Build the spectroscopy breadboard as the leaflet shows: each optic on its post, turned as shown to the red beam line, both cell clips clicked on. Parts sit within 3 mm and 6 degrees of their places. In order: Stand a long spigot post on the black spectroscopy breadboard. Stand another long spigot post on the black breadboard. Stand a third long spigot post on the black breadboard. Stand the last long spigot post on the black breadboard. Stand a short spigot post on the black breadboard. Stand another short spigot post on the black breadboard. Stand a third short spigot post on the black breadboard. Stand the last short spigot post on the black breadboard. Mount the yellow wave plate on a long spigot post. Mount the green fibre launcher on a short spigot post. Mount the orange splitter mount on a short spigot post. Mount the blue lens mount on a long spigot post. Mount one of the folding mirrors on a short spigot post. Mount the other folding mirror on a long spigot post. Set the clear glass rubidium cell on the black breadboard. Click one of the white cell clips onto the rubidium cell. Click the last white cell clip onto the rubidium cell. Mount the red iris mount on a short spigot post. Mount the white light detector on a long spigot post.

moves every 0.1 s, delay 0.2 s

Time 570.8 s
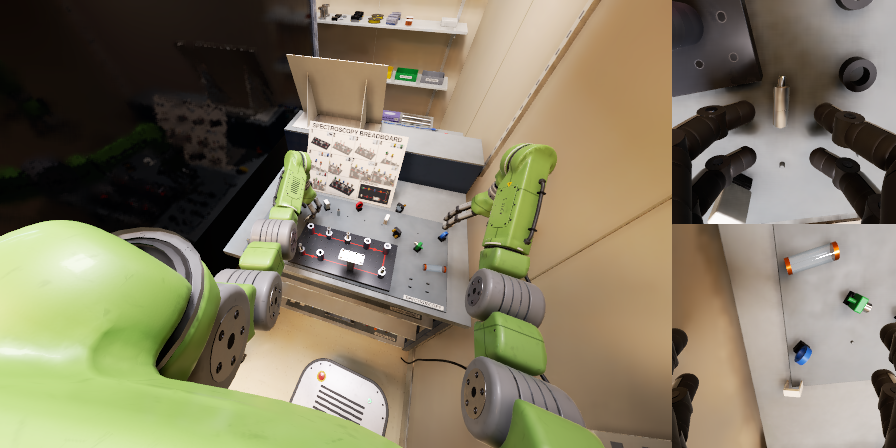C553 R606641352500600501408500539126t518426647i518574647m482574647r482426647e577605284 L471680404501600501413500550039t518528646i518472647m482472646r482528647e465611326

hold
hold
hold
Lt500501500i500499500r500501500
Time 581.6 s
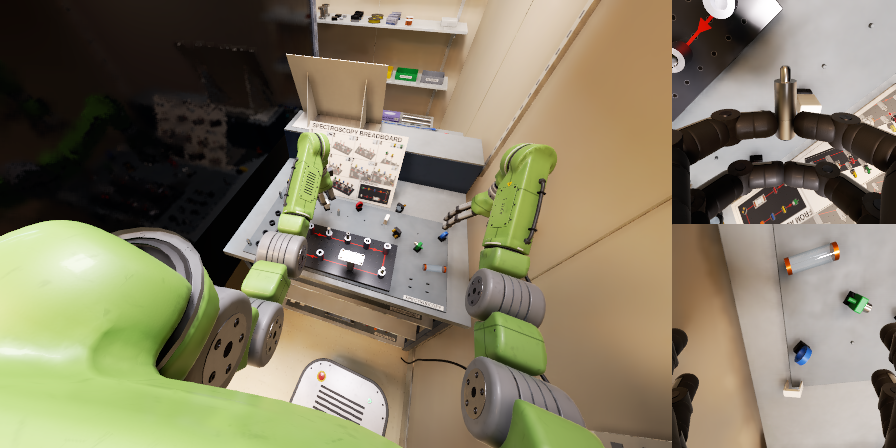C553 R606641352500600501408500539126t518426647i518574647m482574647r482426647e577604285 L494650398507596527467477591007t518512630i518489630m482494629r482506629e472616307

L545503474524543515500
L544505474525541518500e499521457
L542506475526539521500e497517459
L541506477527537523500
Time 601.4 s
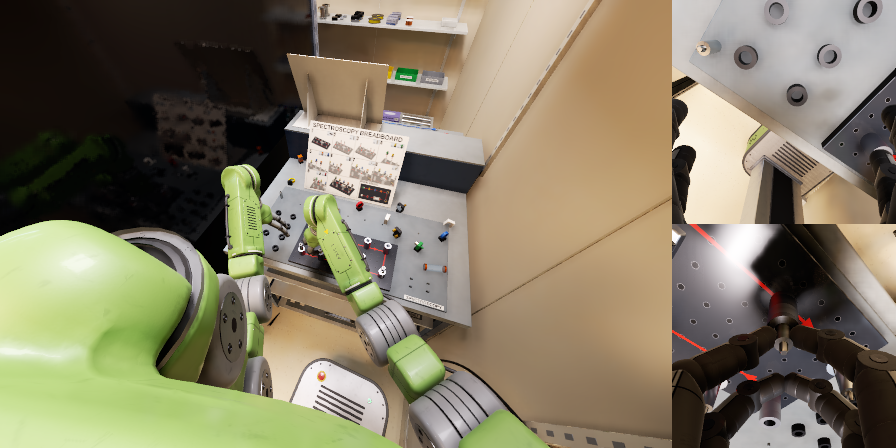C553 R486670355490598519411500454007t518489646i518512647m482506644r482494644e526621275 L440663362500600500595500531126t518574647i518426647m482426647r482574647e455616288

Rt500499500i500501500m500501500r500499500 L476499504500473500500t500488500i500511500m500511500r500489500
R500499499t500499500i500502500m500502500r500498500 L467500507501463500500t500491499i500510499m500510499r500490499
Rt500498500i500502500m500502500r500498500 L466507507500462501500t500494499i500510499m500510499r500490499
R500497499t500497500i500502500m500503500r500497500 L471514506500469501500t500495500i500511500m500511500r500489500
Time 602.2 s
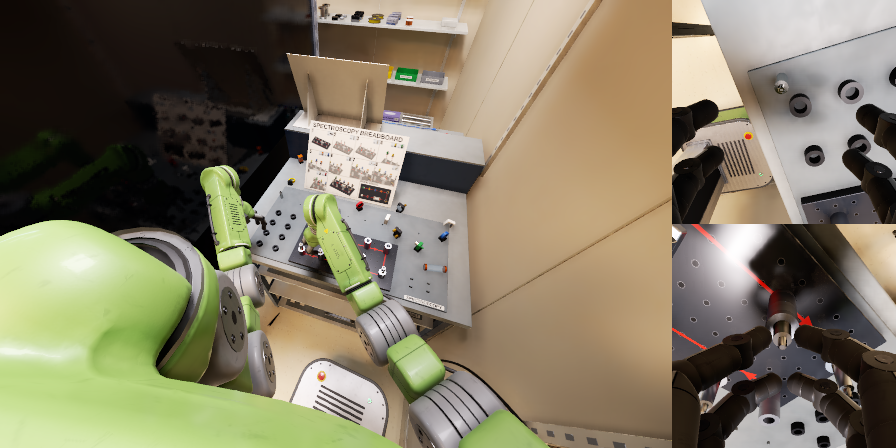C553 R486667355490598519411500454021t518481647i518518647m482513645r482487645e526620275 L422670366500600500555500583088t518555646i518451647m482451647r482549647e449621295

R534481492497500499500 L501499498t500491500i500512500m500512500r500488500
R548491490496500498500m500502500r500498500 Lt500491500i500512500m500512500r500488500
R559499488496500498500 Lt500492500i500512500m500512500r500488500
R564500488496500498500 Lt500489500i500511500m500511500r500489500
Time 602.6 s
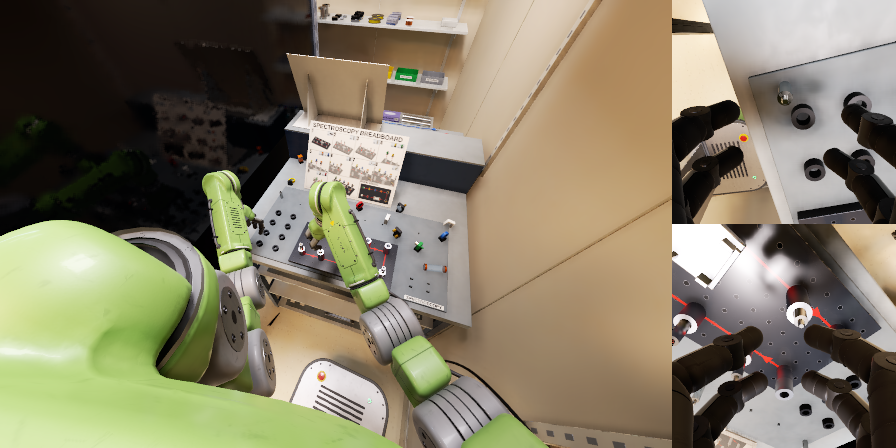C553 R496657353491598517411500455027t518478647i518522647m482521647r482479646e532620274 L422672366500600500554500584062t518544646i518465647m482466647r482535647e449621295

R566501487495500497500 Lt500488500i500505500m500505500r500495500
R566500487495500497500 Lt500488500i500504500m500504500r500496500
R566501486495500497500 Lt500495501
R567501486495500497500 Lt500498499i500508498m500508498r500492498
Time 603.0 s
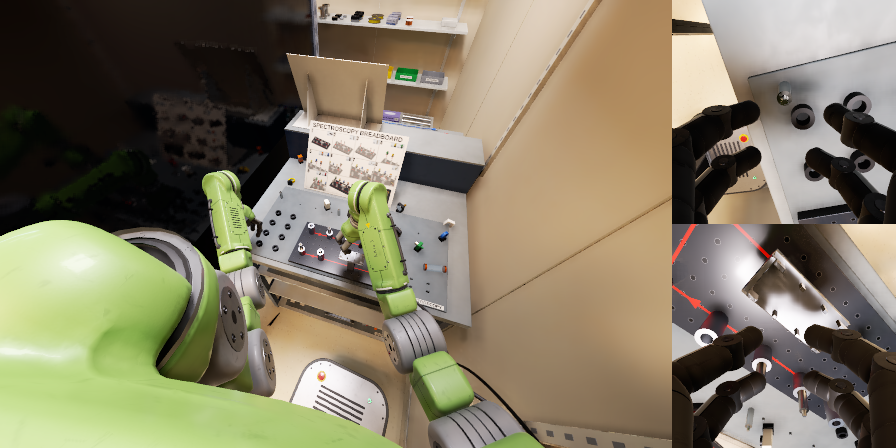C553 R522657349493599512411500455028t518478647i518522647m482522646r482478646e543623270 L422672366500600500554500584038t518530646i518476647m482476647r482524647e448621295

R567501486495500497500 Lt500498500i500501500m500501500r500499500
R567501487496500497500 Li500501500m500501500r500499500
R566503487496500497500 Lt500495499i500504499m500504499r500496499
R563506487495500497500 Lt500497500i500498500m500498500r500502500
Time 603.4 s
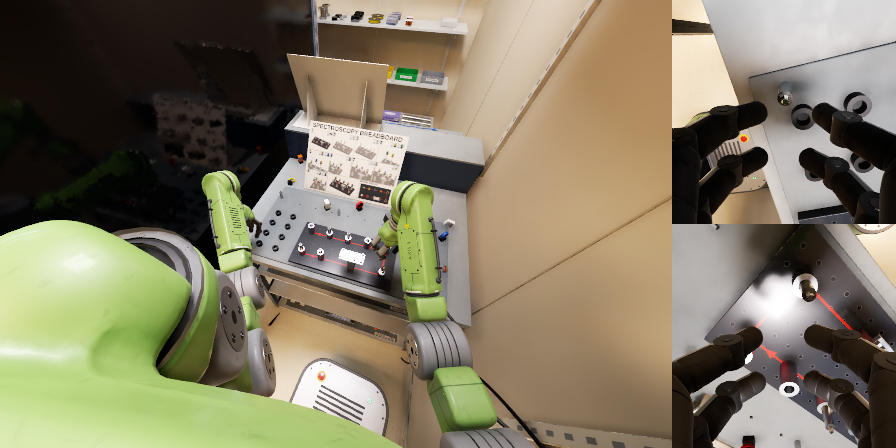C553 R549657343496600506411500455028t518478647i518522647m482522646r482478646e553621266 L421672366500600500555500584029t518525646i518481646m482481646r482520646e448621295

R553516488496500498500
R540525491497500498500 Li500496501m500496501r500504501
R524526494
R511520497
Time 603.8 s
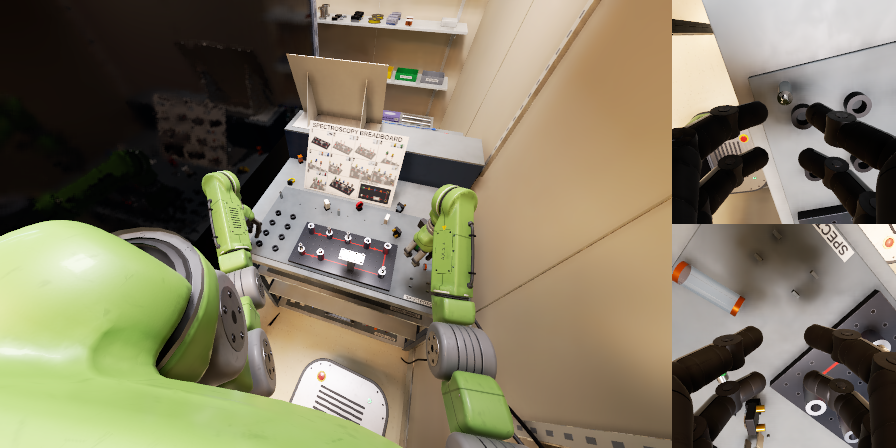C553 R573662339499600501411499454028t518478647i518522647m482522646r482478646e560622265 L421672367500600500555500584027t518522646i518479646m482480646r482521646e448621295

R504511498
hold
hold
hold
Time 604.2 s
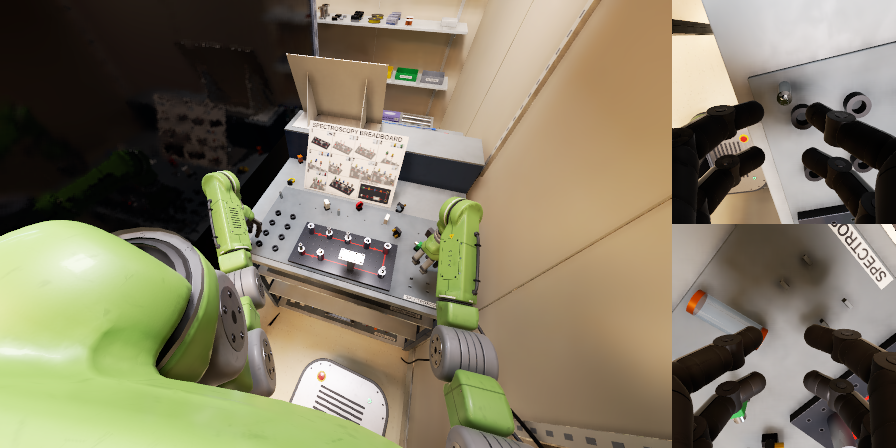C553 R578669338500600500411500454028t518478647i518522647m482522646r482478646e561625264 L421672366500600500555500584028t518522646i518478647m482478647r482522647e448621295

L501499499500496500500
L501500500500491500500
L501503502500485500500
L501507502500482500500
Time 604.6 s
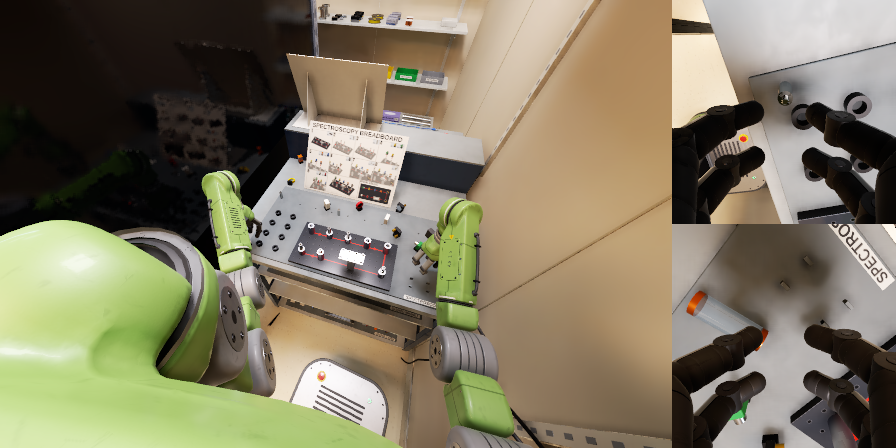C553 R578670338500600500411500454028t518478647i518522647m482522646r482478646e561625264 L421672367500600500551500586028t518522646i518478647m482478647r482522647e448622295

L501513501500486500500
L501517500501492500500
L500515499
L500510498
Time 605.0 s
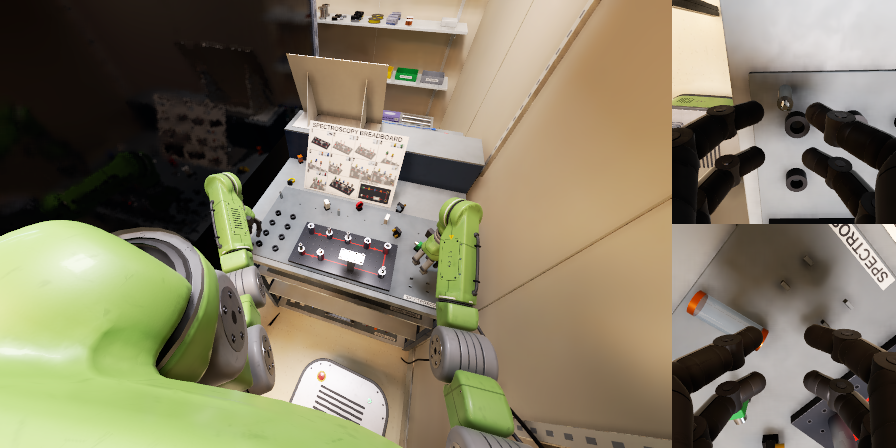C553 R578670338500600500411500454028t518478647i518522647m482522646r482478646e561625264 L422676368500600499533501595028t518522646i518478647m482478647r482522647e448624296

hold
hold
L501499499
hold
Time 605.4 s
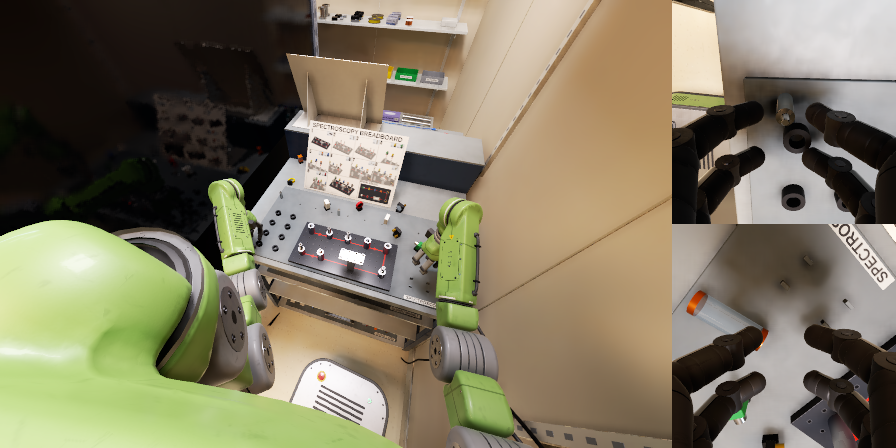C553 R578670338500600500411500454028t518478647i518522647m482522646r482478646e561625264 L422680368500600500531500595028t518522646i518478647m482478647r482522647e448626295

Lt500498500i500503500m500503500r500497500
Lt500492500i500508500m500508500r500492500
Lt500496500i500503500m500503500r500497500
Lt500496499i500507498m500507498r500493498
Lt500498500i500502500m500502500r500498500
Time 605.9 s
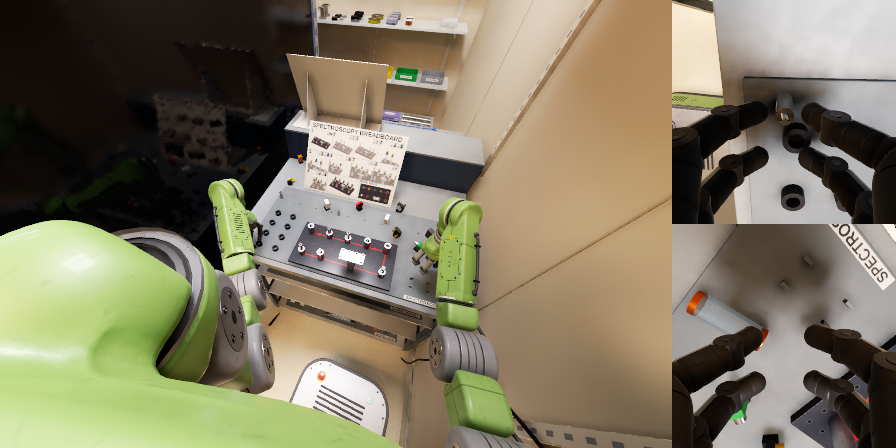C553 R578670338500600500411500454028t518478647i518522647m482522646r482478646e561625264 L422680368500600500531500595017t518516646i518483647m482483647r482517647e448626295

Lt500496500i500504500m500504500r500496500
Li500503501m500503501r500497501
Li500502500m500501500r500498500
Lt500497499i500505498m500505498r500495498
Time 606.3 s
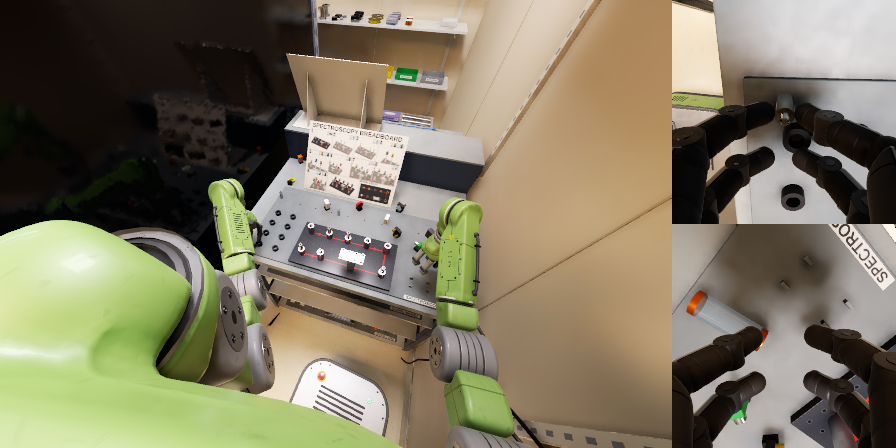C553 R578670338500600500411500454028t518478647i518522647m482522646r482478646e561625264 L422680368500600500531500595011t518513646i518486647m482487646r482513646e448626295

Lt500493497i500511495m500510495r500490495
Lt500491496i500514494m500513494r500487494
Lt500491496m500509496r500491496
Lt500490496m500508497r500492497
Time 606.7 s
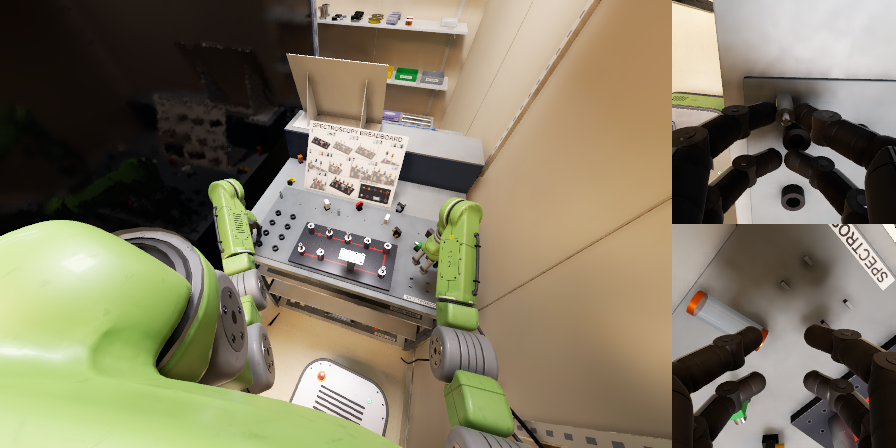C553 R578670338500600500411500454028t518478647i518522647m482522646r482478646e561625264 L422680368500600500531500595008t518512646i518488646m482494643r482506643e448626295

Li500513495
hold
L501498499
L501491499
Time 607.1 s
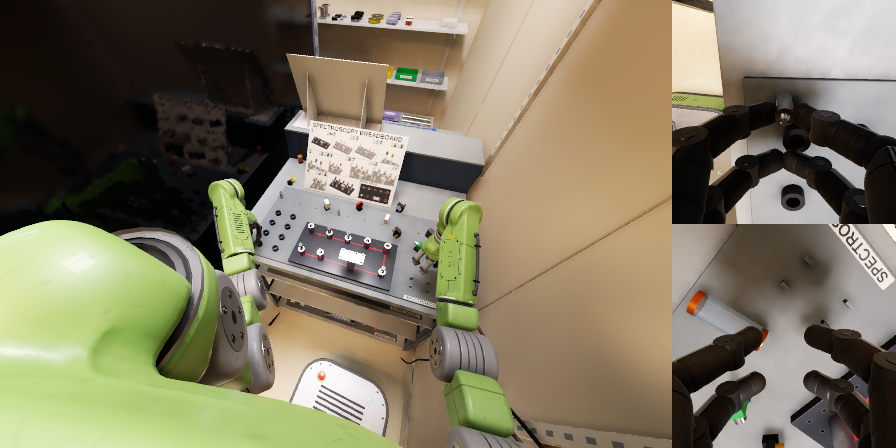C553 R578670338500600500411500454028t518478647i518522647m482522646r482478646e561625264 L422680368500600500531500595008t518512646i518488646m482494644r482506644e448626295

L504482499
L514470501
L527462505
L543465509
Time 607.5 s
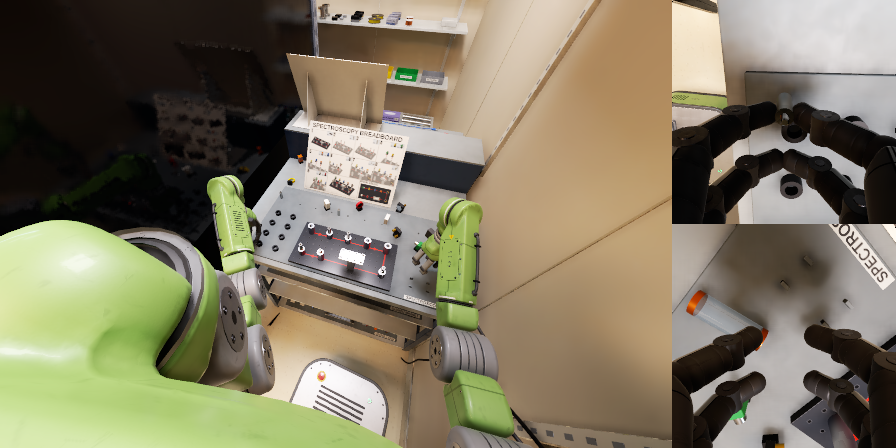C553 R578670338500600500411500454028t518478647i518522647m482522646r482478646e561625264 L424674368500600500531500595008t518512646i518488646m482494644r482506644e449623295

L557476511
L564489512
L565496514
L565499514500500499500
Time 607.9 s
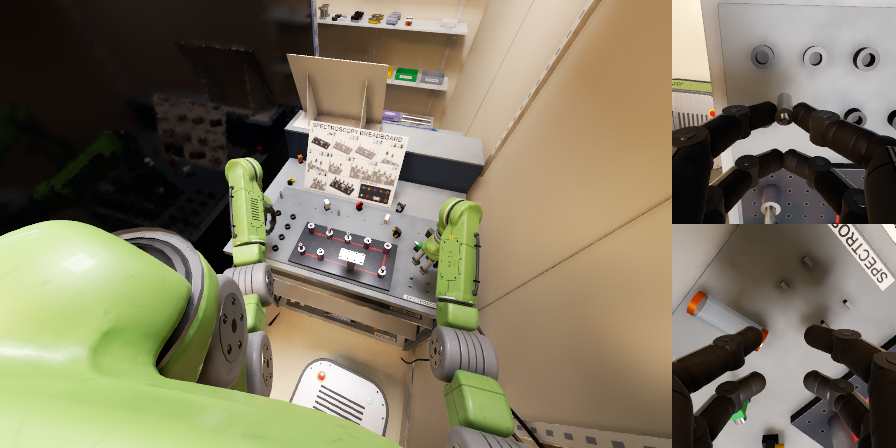C553 R578670338500600500411500454028t518478647i518522647m482522646r482478646e561625265 L445663373499600500531500595008t518512646i518488646m482494644r482506644e456620298

L564498513
L558499511501500499500
L548499508
L531501505
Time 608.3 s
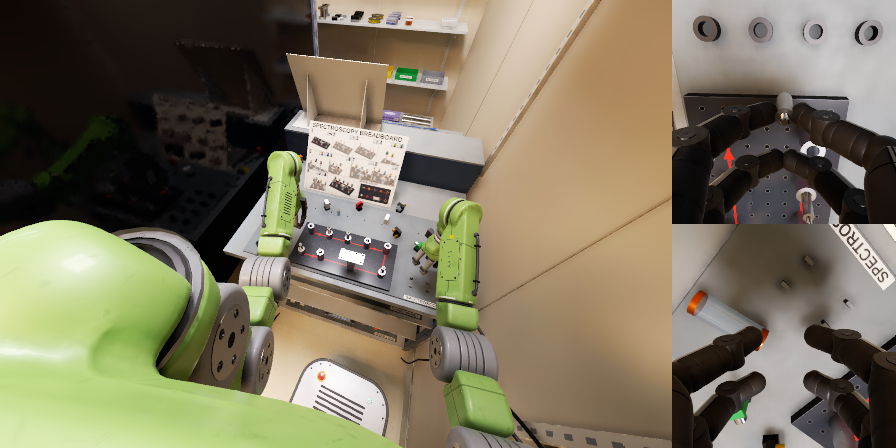C553 R577670338500600500411500454028t518478647i518522647m482522646r482478646e561625264 L471663378499600500531500595008t518512646i518488646m482494644r482506644e464619303

L516503502
L506503500
R499499499
L500499499
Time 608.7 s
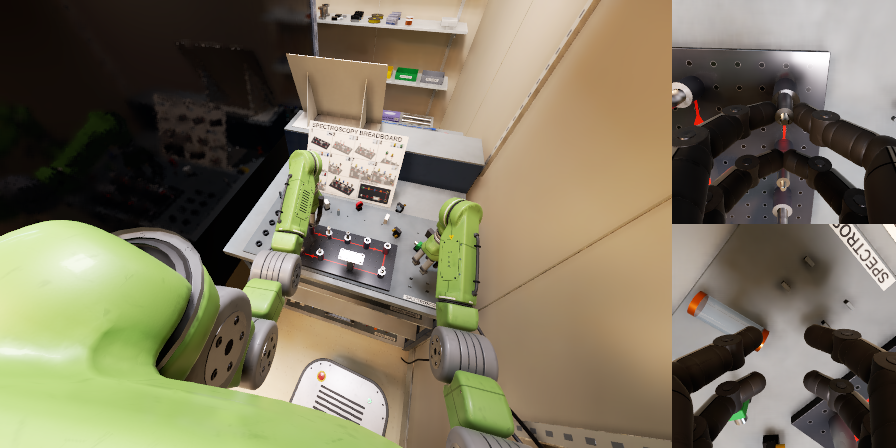C553 R577670338500600500411500454028t518478647i518522647m482522646r482478646e560625264 L480664380500600500531500595008t518512646i518488646m482494644r482506644e468619306

hold
hold
L502500498
L503501498
L503501498499500500500
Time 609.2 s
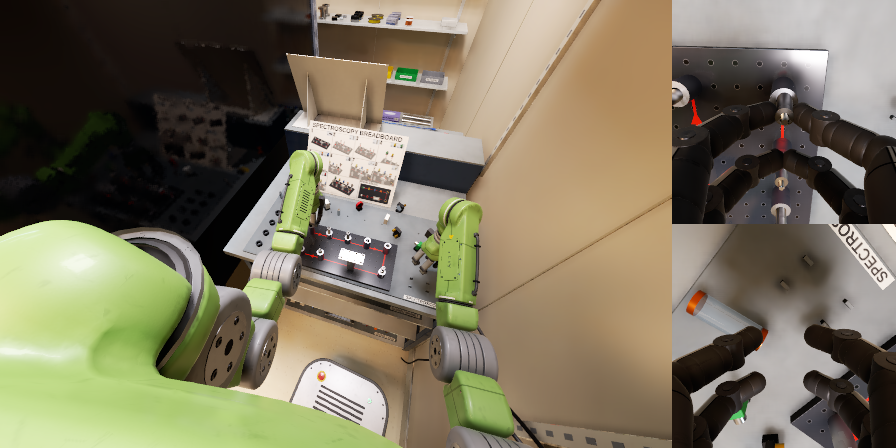C553 R577670338500600500411500454028t518478647i518522647m482522646r482478646e561625264 L480664380500600501531499595008t518512646i518488646m482494644r482506644e468620306

L502501498
L501502498
L501503498
L500503499
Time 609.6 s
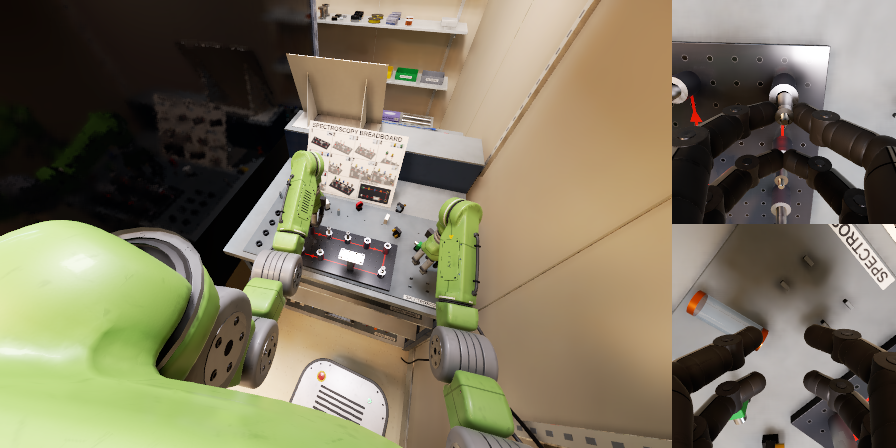C553 R577670338500600500411500454028t518478647i518522647m482522646r482478646e561625264 L481665380500600500531500595008t518512646i518488646m482494644r482506644e468620306

L500504499
L500504499
L500504499
L500503499
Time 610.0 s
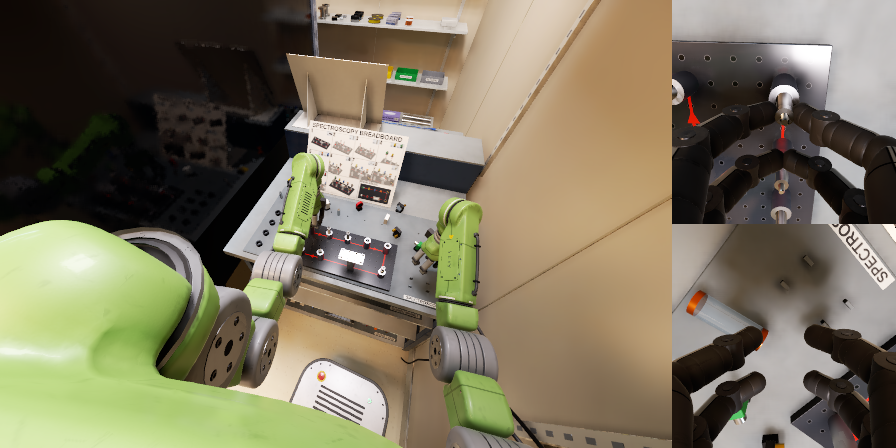C553 R577670338500600500411500454028t518478647i518522647m482522646r482478646e561625264 L482667380500600500531500595007t518512646i518488646m482494644r482506644e468621306

L500504499
L500504498
L500504498
hold
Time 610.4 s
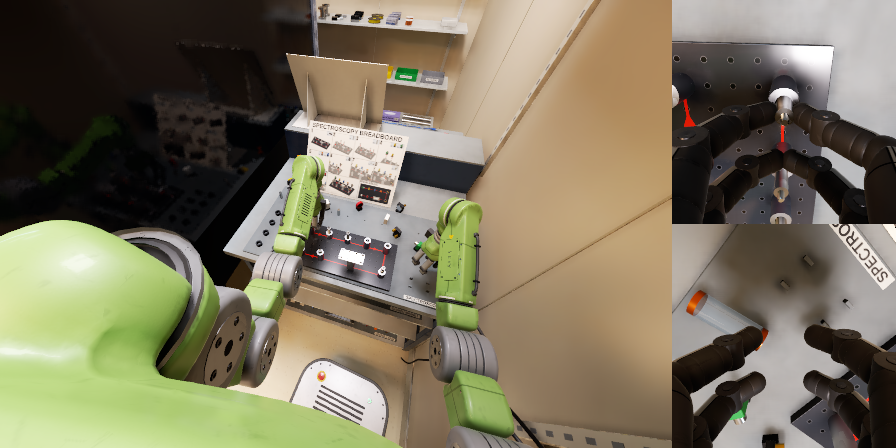C553 R577670338500600500411500454028t518478647i518522647m482522646r482478646e561625264 L482669380500600500531500595007t518512646i518488646m482494644r482506644e468622305

hold
hold
R500492499 Lt500496498i500507497m500504498r500496498
R500486499 Lt500501500i500501500m500501500r500499500
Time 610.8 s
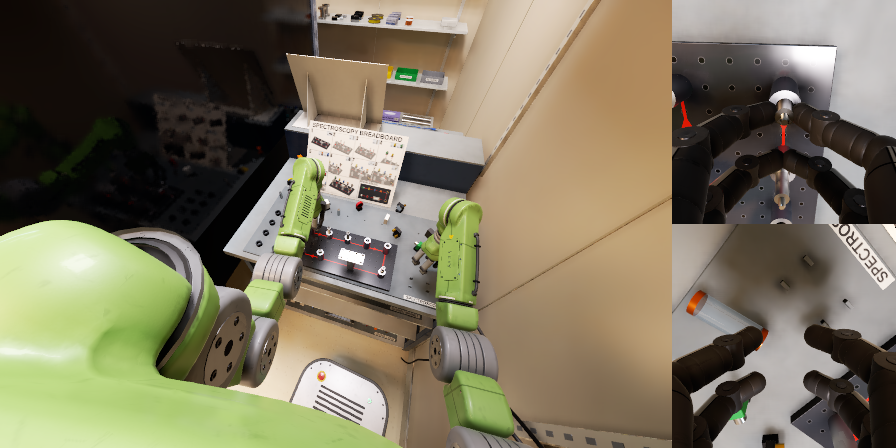C553 R577670338500600500411500454028t518478647i518522647m482522646r482478646e561625264 L482670380500600500531500595007t518512646i518488646m482494644r482506644e468622305

R500488499 Li500499500m500499500r500501500
Lt500501500i500498500m500498500r500502500
L500498499t500501500i500498500m500498500r500502500
L500497499500500501500t500503500i500497500m500497500r500503500
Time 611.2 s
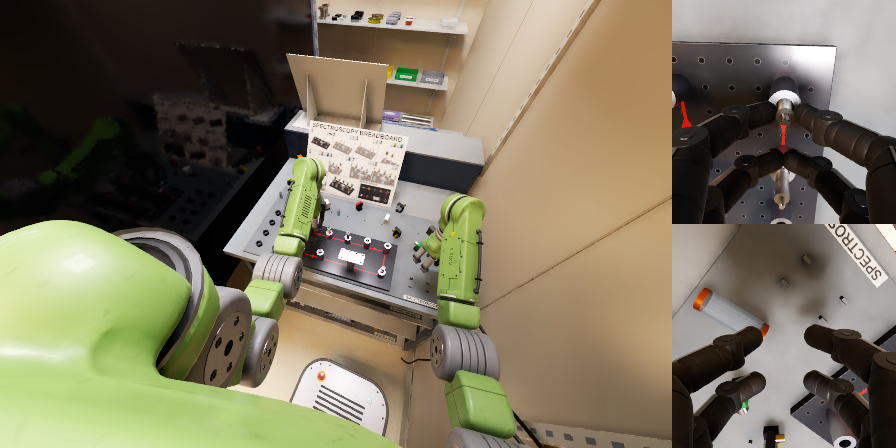C553 R577666338500600500411500455028t518478647i518522647m482522646r482478646e561623265 L482670380500600500531500595011t518513646i518487646m482493644r482507644e468622305

L500491499t500507500i500493500m500490501r500510501
L500483499m500489502r500511502
L500473499i500495500m500490502r500510502
R500499498 L500468498t500502500
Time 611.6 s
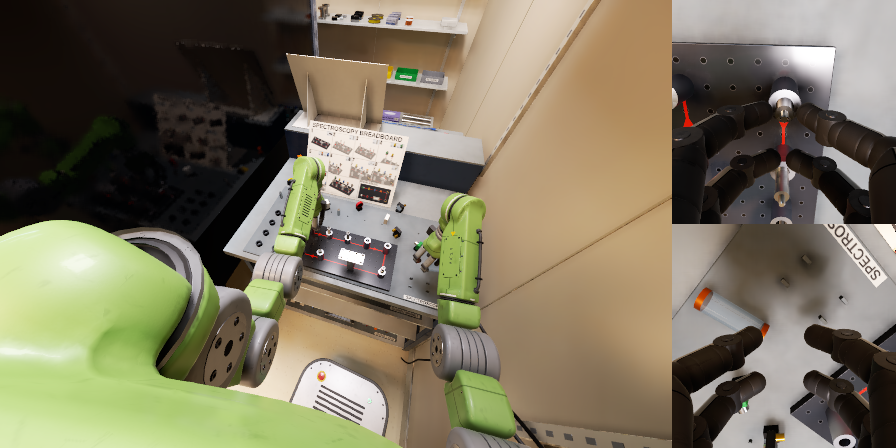C553 R577666338500600500411500454028t518478647i518522647m482522646r482478646e561623265 L481668380499600500531500595021t518519646i518482646m482487645r482513645e468620306

L500472498r500503501
L500481498
L500490499m500499500r500501500
hold
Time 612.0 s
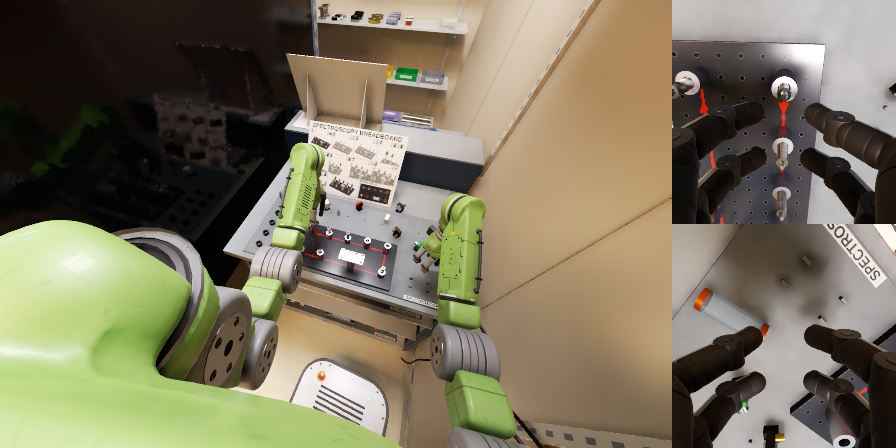C553 R577666338500600500411500454028t518478647i518522647m482522646r482478646e561623265 L481657380499600500531500595027t518521646i518479646m482479646r482521646e468615307

hold
hold
hold
hold
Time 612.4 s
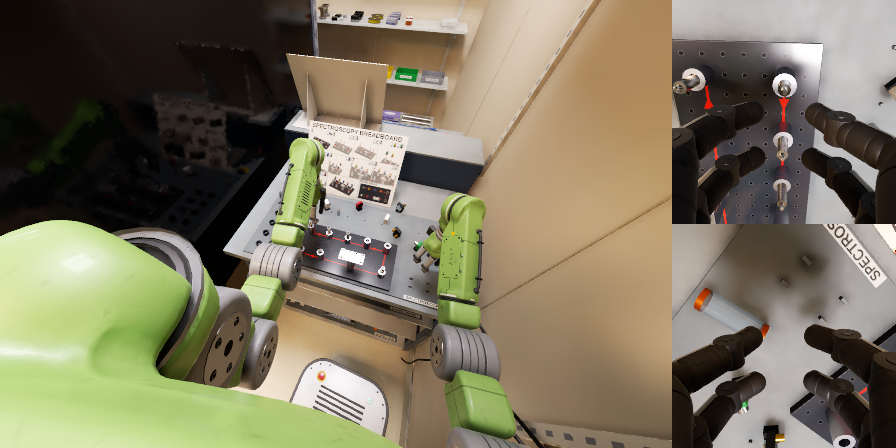C553 R577666338500600500411500454028t518478647i518522647m482522646r482478646e561623265 L481655380499600500531501595027t518522646i518479646m482479646r482521646e468614307

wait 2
B500502498
B501509493
R499499499 B503520484
B505530476
B506539468
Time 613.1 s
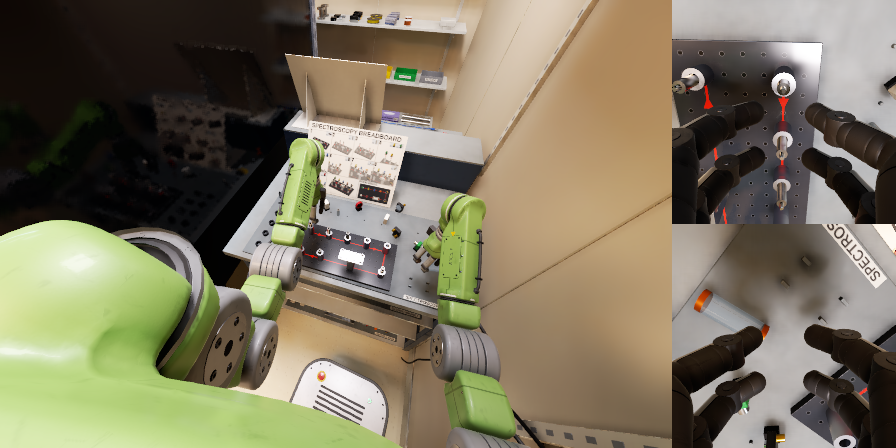C552 R577666338500600500411500454028t518478647i518522647m482522646r482478646e558623266 L481655380499600500531500595027t518522646i518479646m482479646r482521646e467614309

B507547462
B508554457
B510558453
B510561451
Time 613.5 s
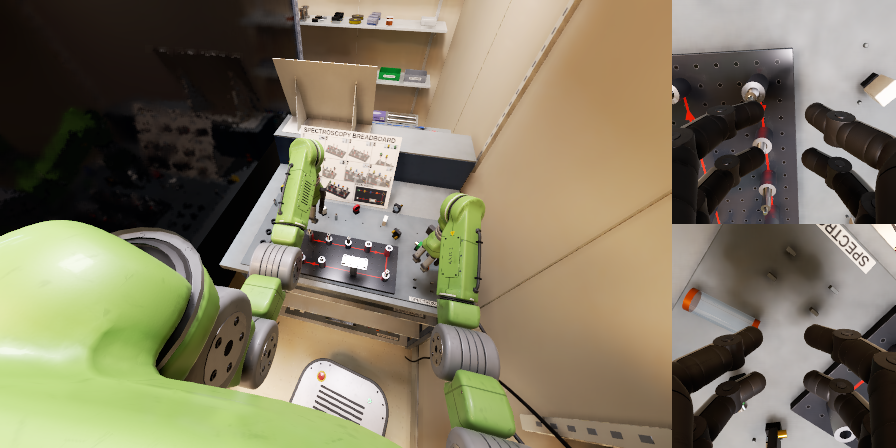C552 R577666338500600500411500454028t518478647i518522647m482522646r482478646e558623266 L481655380499600500531501595027t518522646i518479646m482479646r482521646e467614309

B510561450
B510560452
B510557454
B509552458
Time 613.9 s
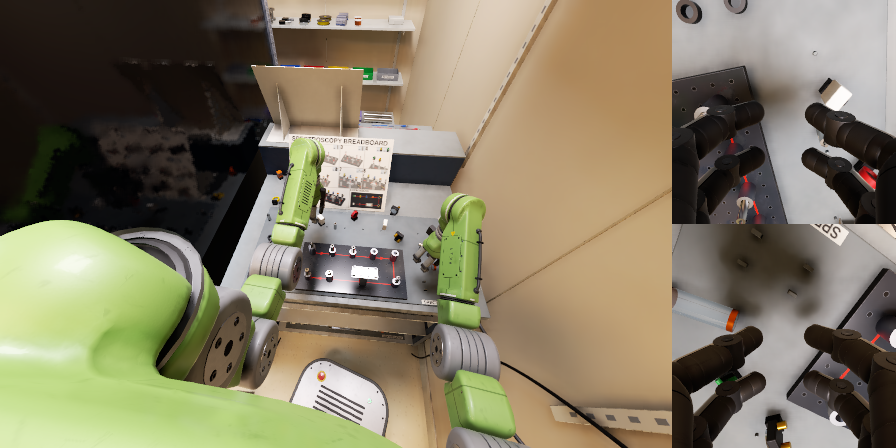C553 R577666338500600500411500454028t518478647i518522647m482522646r482478646e559623266 L482655380499600500531501595027t518522646i518479646m482479646r482521646e468614309

B507545463
B506538470
B504528477
B502518485
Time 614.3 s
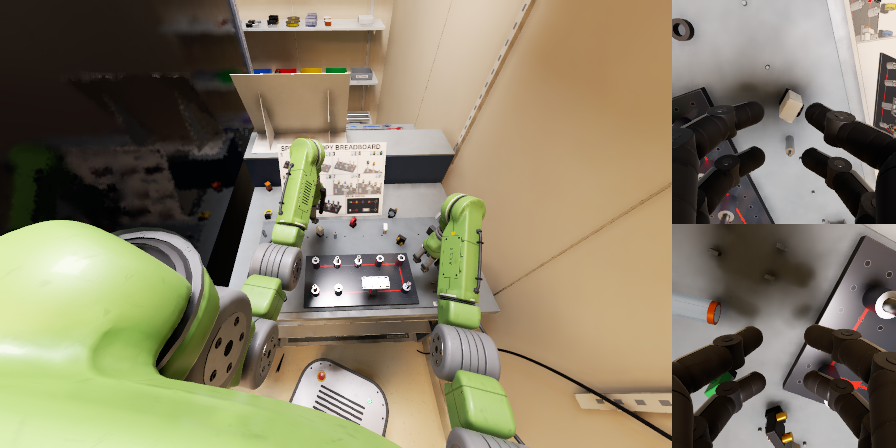C553 R578666337500600500411500454028t518478647i518522647m482522646r482478646e561623264 L482656380500600499531501595027t518522646i518479646m482479646r482521646e469614307

hold
hold
hold
hold
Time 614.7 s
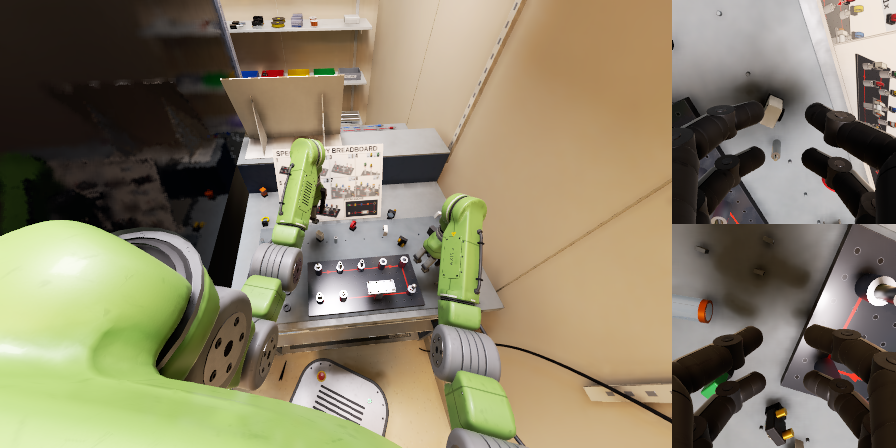C553 R578666337500600500411500454028t518478647i518522647m482522646r482478646e562623264 L482656379499600499531501595027t518522646i518479646m482479646r482521646e470614306

hold
hold
hold
hold
